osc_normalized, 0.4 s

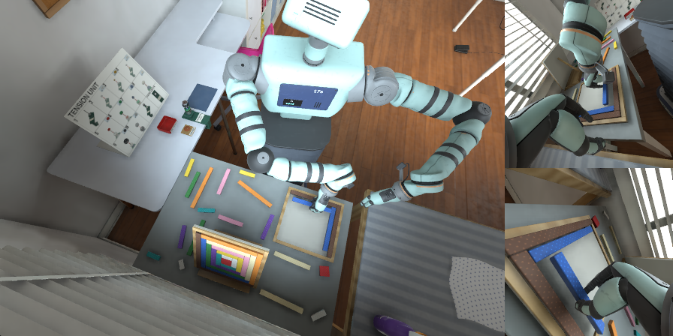R 402 97 38, -18 -28 -94, 97 -22 -12, 6, tips 13 26 104, 13 52 105, 6 38 53. L 397 280 132, 1 0 -100, -42 91 0, 19, tips 12 -17 105, 13 -61 106, 5 -37 62. Base. Camera 667 -115 940, -40 -5 -91, -12 99 0

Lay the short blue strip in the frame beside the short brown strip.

[-0.004, 0.002, -0.016, 0.000, 0.000, 0.000, 1.00, 0.000, 0.000, 0.000, 0.000, 0.000, 0.000, 0.000, 0.000, 0.000, 0.000, -0.002, 0.001, 0.000, 0.000, 0.000, 0.52, 0.000, 0.000, 0.000, 0.000, 0.000, 0.000, 0.000, 0.000, 0.000, 0.000, 0.000, 0.000]
